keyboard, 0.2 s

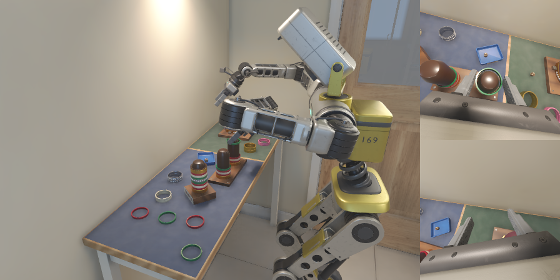R 24 445 1464, -67 74 4, 5 -1 100, 76. L 82 510 1142, -61 74 28, 42 0 91, 59. Base. Camera 640, -1 41 91, 100 3 0

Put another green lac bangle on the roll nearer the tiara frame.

L> d1 f34 x3
